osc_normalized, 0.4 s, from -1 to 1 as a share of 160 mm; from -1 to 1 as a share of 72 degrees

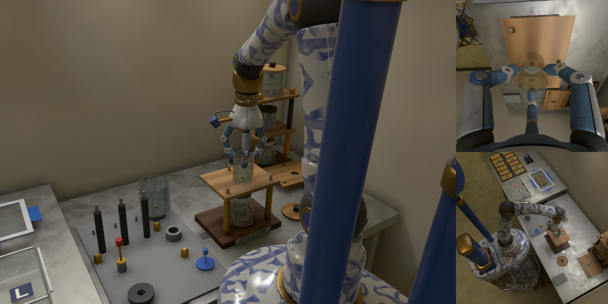R 436 -86 220, 0 0 -100, 84 -54 0, 50, tips 0 -33 146, 28 16 146, -29 16 146. Base. Camera -299 462 676, 75 -51 -43, -55 -84 3

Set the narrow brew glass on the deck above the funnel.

[0.002, -0.001, -0.041, 0.000, 0.000, 0.000, 0.32, 0.000, -0.094, 0.029, 0.115, 0.056, 0.044, -0.113, 0.065, 0.045, 0.000, 0.000, 0.000]
